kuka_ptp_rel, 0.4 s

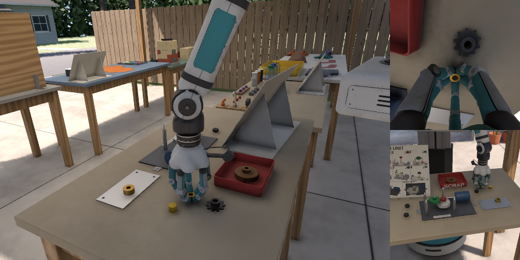R joints -41 54 101 0 24 -26, 448 339 18, 0 0 -100, 38 93 0, 19, tips 0 -17 147, 17 -5 147, 11 15 147, -10 14 147, -17 -6 147. Torso joints 832. Camera 44 775 438, 61 -70 -37, -76 -65 -3

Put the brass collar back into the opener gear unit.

PTP_REL {A1 0.01, A2 -0.05, A3 0.01, A4 0.00, A5 0.05, A6 -0.01}
GRIP(1.0)
SET_thumb({thumb_x 0.0, thumb_y 8.3, thumb_z -5.3})
SET_index({index_x -12.2, index_y 3.4, index_z -8.3})
SET_middle({middle_x -7.7, middle_y -10.1, middle_z -7.9})
SET_ring({ring_x 7.5, ring_y -10.2, ring_z -8.3})
SET_little({little_x 11.6, little_y 4.3, little_z -8.0})
